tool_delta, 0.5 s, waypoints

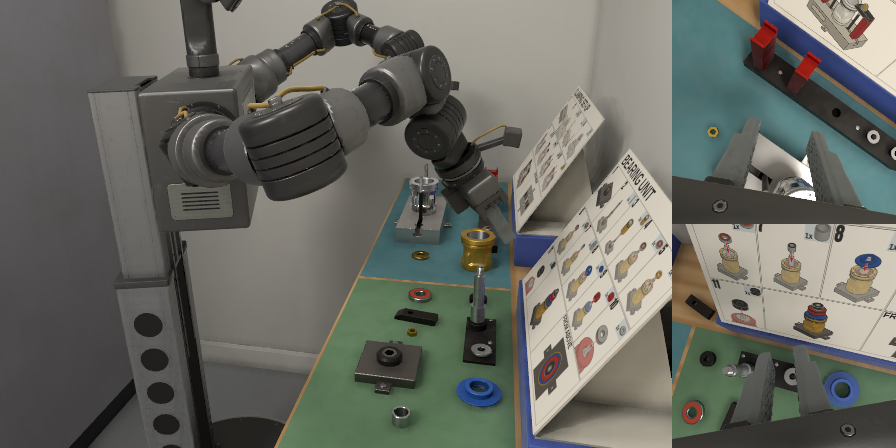R 246 364 848, 53 84 10, 19 0 -98, 19. L 294 406 1537, 49 87 7, 15 0 -99, 42. Base. Camera 608, -1 37 93, 100 4 0

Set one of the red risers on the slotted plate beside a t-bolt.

R500500500500500500500 L564447557482501531500 B500500500
